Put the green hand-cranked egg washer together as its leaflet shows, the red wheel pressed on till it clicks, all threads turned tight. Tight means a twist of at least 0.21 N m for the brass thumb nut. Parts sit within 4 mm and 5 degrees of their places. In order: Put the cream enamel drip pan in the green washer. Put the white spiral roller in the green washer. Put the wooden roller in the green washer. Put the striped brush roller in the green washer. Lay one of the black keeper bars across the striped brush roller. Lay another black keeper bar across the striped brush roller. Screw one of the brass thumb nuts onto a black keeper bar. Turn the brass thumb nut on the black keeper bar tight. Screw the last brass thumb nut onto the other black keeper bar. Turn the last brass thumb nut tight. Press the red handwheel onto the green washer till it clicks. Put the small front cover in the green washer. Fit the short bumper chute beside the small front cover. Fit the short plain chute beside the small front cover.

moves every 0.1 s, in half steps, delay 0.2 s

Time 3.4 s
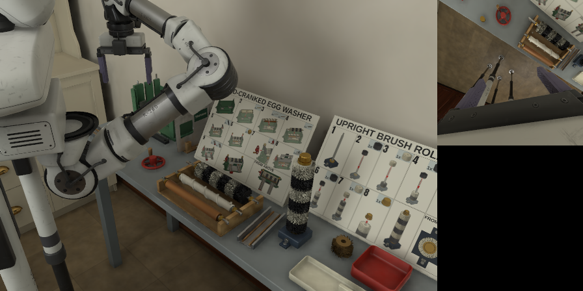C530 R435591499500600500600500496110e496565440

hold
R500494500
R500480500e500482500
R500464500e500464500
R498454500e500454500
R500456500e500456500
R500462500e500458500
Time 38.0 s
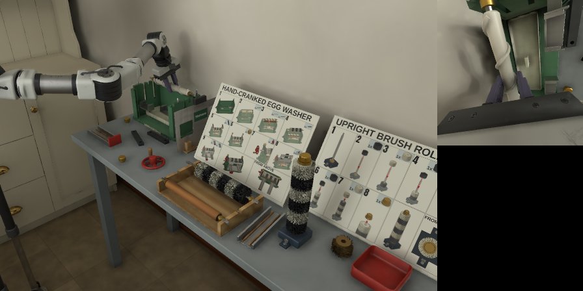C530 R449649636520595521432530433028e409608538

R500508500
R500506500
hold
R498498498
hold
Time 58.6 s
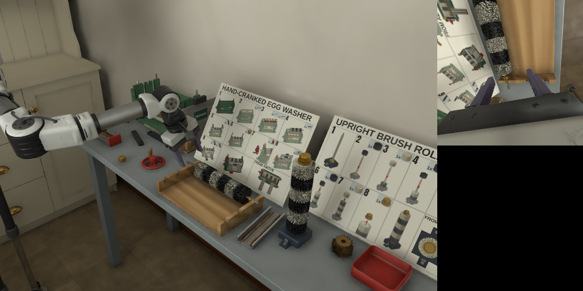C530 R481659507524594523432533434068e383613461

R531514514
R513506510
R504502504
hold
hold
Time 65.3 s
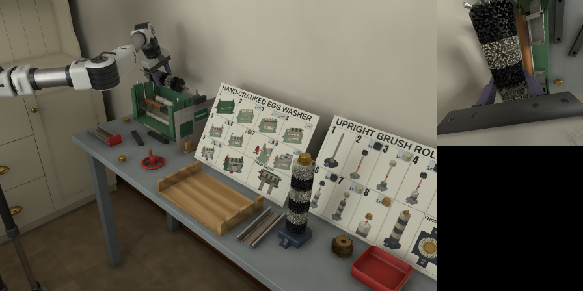C530 R442642634524594524432534435054e410597531

hold
hold
R500496498
hold
hold
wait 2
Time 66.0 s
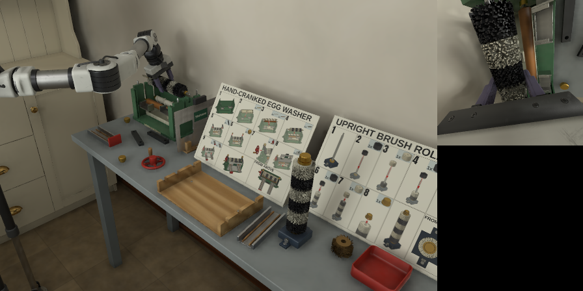C530 R443646635524594524432534435054e410598532

R500500498
R500504498500498500500
R498508498
R498508498
R498508498
R500506500
R500506500
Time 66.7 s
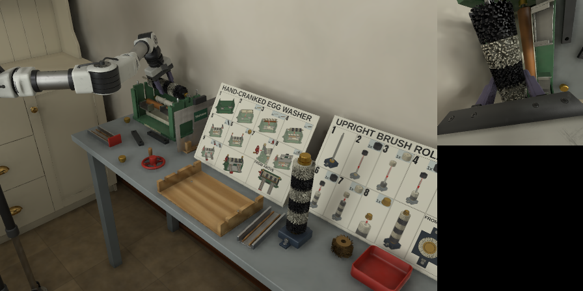C530 R443648634524594524433534434054e410599531

R500506500
R498508500
R498508500
R498508500
R500508498
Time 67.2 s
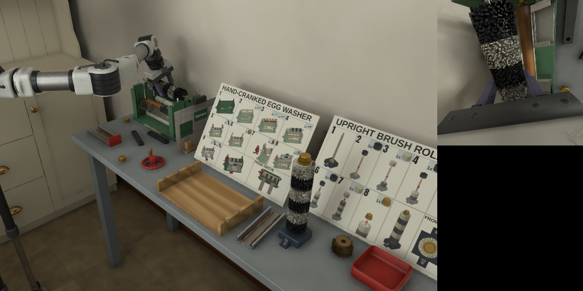C530 R443651635524594524433534435054e410601531

R500508500
R500506500
hold
hold
hold
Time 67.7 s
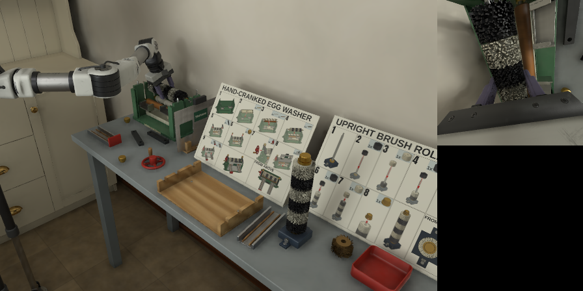C530 R443654635524594524432534435054e410602532

R500500500500500500512
hold
hold
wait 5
R495484495
R489464491
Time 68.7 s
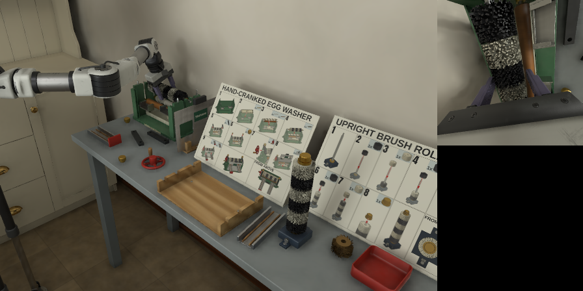C530 R443654635524594524433534434066e410602532

R484438484
R474424477
R458434465494500497500
R441464455489502495500
R441506451479504493500
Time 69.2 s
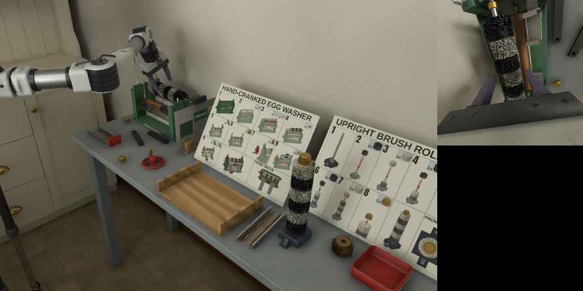C530 R437639629525594523433534434066e410594526

R451542452468504494500
R464558460464506496500
R474558465464506496500
R481556470464506494500
R487558470464504494500
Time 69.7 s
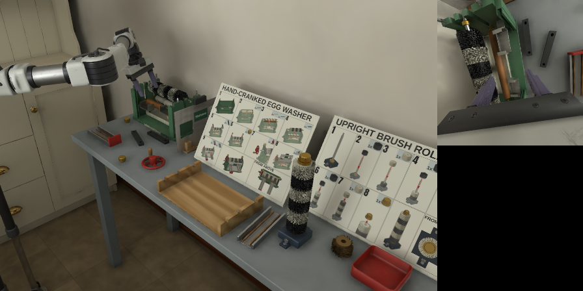C530 R425649616532595493431518430066e410590528

R493564471464504494500
R497568471466506494500
R501572476472504495500
R505570478480502496500
R506552485
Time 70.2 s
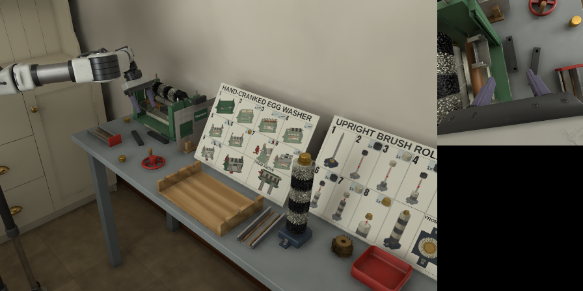C530 R424665610536587466429502430066e409594541

R505534493
R502516496
hold
hold
hold
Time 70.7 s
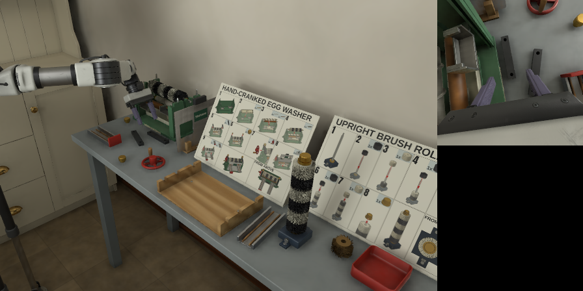C530 R425673607536585463429500430066e409598542

hold
R504510496500502500469
R509522491
R516536484
R520546480498500498500
R520544482
R516536484500500500500
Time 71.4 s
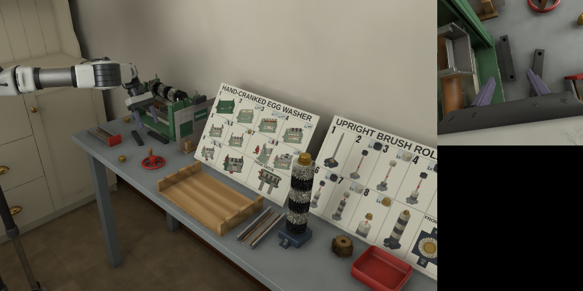C530 R427679605536585462428500431058e409602540

R511524489
R507514493
hold
hold
R500500500500500500474
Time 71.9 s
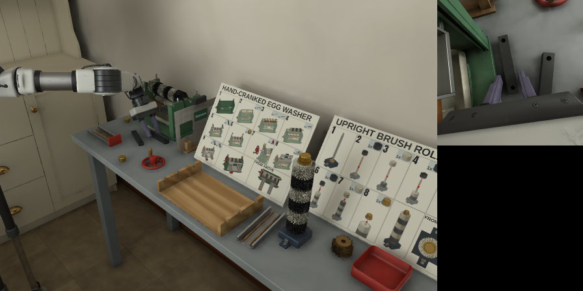C530 R431686602536585462428500431035e409605539

hold
hold
hold
hold
hold
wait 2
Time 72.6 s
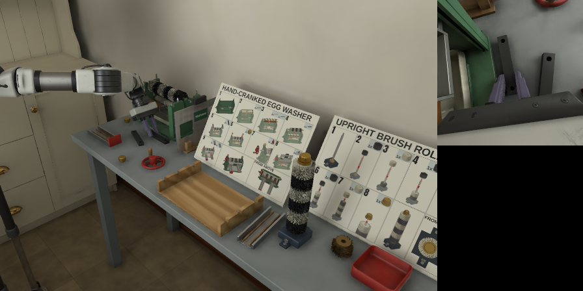C530 R431686602536585462428500431022e409605539

R500484500
R498464500
R491434491502494502500
R480412482505488505500
R478400477509482507500e504446430
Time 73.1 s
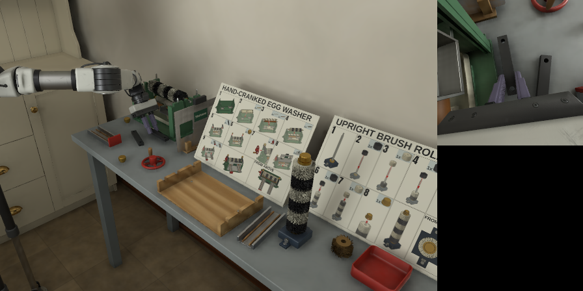C530 R430679601536586463429500429021e410600536

R478396477513474510500e501450424
R482396480515468510500
R488394484519462510500
R493396487521454510500
R503392488519446508500
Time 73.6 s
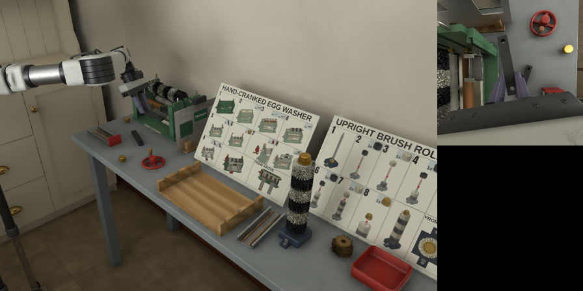C530 R424652596536592485450505414021e409586514

R513396491512438503500
R525404497504430498500
R536422502495428493500
R549442508489430487500
R563466515490430481500e499510494
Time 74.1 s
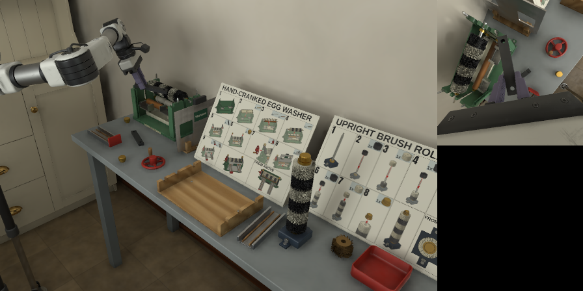C530 R429626594533594513507511401021e404578496

R572486524495432477500e503528492
R579516531503438476500e507546495
R584538538509446477500e508554497
R576554537508464483500
R563556531505482491500
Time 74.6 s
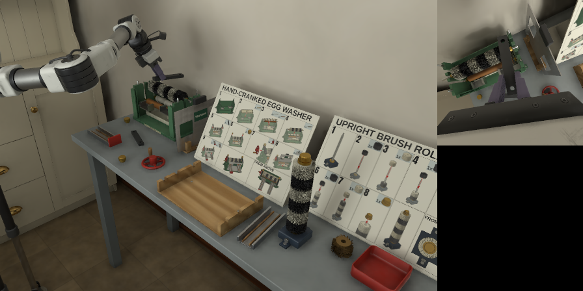C530 R449625601537587532563502422021e405587495

R542546523503492494500
R523532513
R509516505
hold
hold
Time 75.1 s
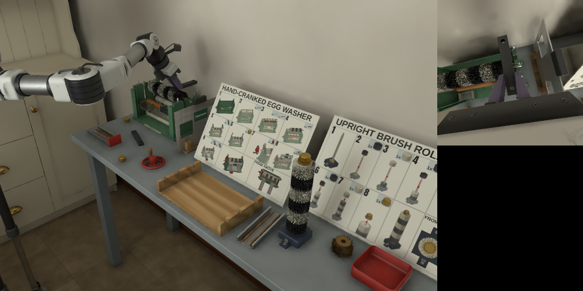C530 R459636607538584538569501428021e407594499

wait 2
R500500498
R504500496
R507502493500500500500
R507504491
R505504491
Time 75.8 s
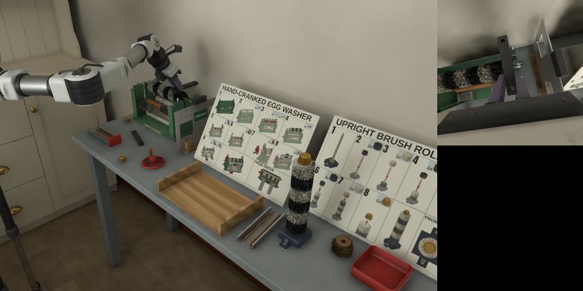C530 R460636606538585538569501428021e407594498

R505502493
R507502493
R507504493
R505506495
R502508496498500500500
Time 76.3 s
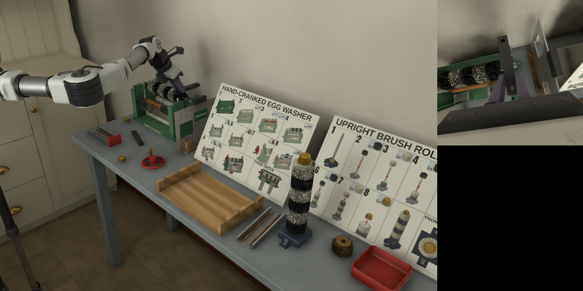C530 R462637604538585537569501428021e406595497

R502508496
R500508498
R500510500
R500510500
R500510500
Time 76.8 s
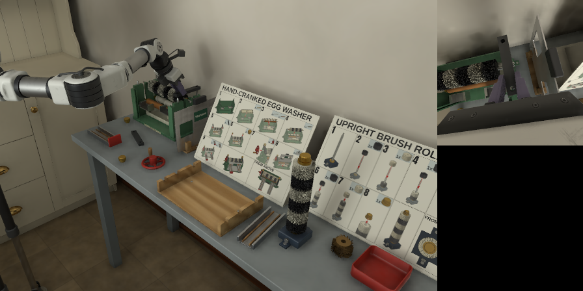C530 R462640603538585537569500428021e406596497

R500510500
R500510500
R498508500
R498508500
R500510500
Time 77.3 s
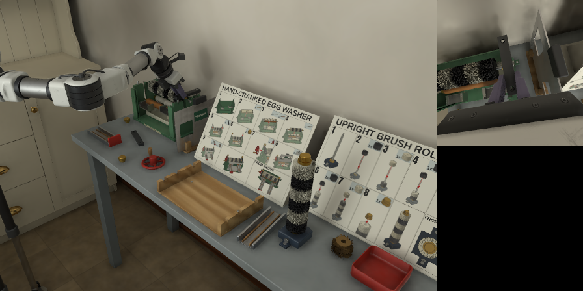C530 R462643603538585537569500428021e406598497

R500510500
R500510500
R500506500
R500502500
hold
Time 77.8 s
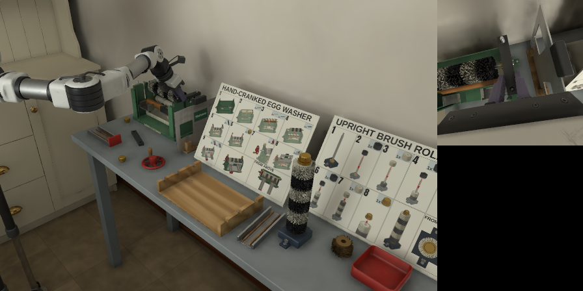C530 R462646603538585537569500428021e406599497

hold
R500500500500500500514
hold
hold
hold
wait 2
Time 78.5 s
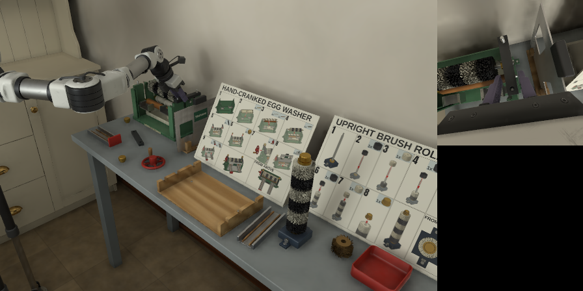C530 R462646603538585537569500428035e406599497

R493488493
R484472486498496500500
R467460476490484501500
R450458466479468504500
R436482464470454501500
R427510467464444498500
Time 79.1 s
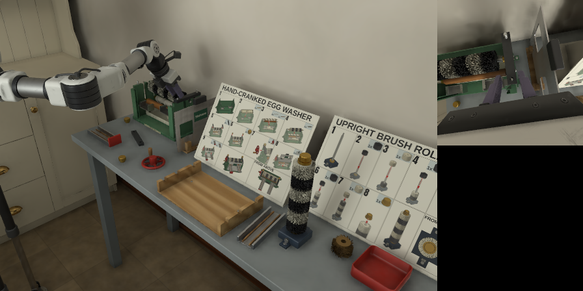C530 R455639598533588534578495437035e405593493

R423536471466438496500
R422552475472434495500
R420566481482432500500
R419574487491432509500
R422580493500436520500
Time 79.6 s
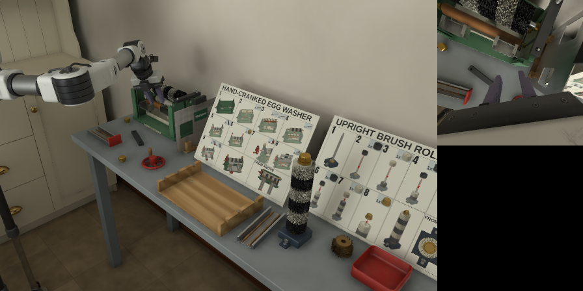C530 R435649591520595525598481493035e402592487

R428582498505440529500e493582487
R441576501507452525500e494580497
R457568505506466519500e497558506
R475548507503482510500
R489528507
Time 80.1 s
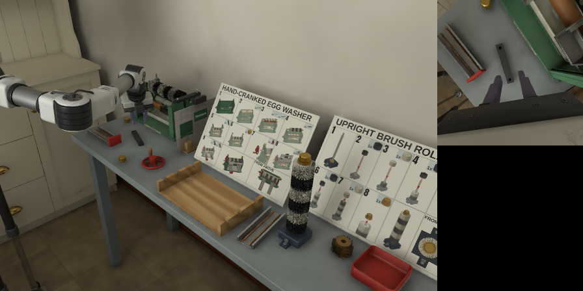C530 R417669590487594531591499541035e401609485

R496512504
hold
hold
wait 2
R500510502500500500503
R499522506
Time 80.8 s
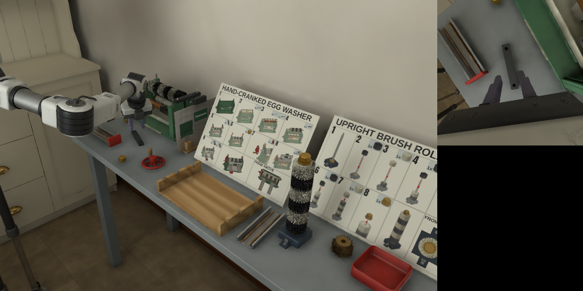C530 R416673591485594530590501543035e401612485

R497538510
R494548513500500498500
R492548515
R492538513
R497526508
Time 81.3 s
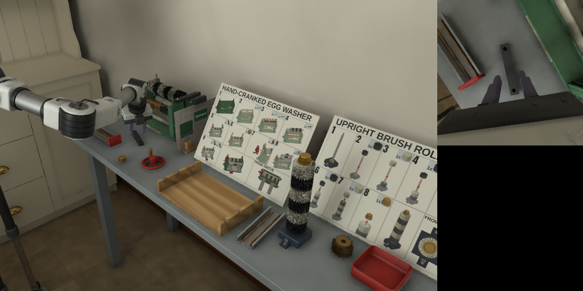C530 R415682593485594531590500543038e401616488

R498514504
hold
hold
R500500500
hold
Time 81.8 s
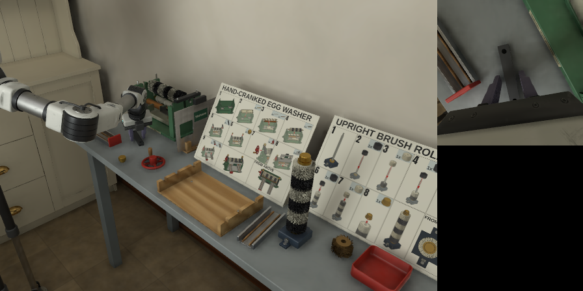C530 R414687595486594531590500543038e401618489

R500500500500500500470
hold
hold
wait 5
R500486500
R500466500500502500500
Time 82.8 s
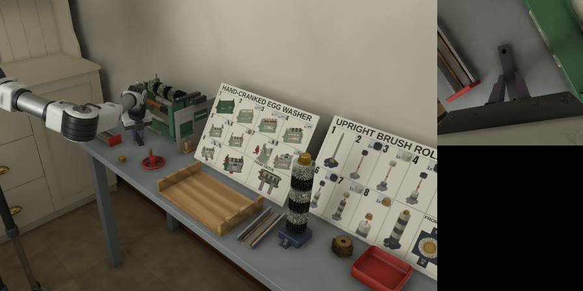C530 R414687595486594531590500543021e401618489

R502438502500506500500
R501414506498510498500
R503402512495516493500
R504402521493520489500
R504404533494526483500
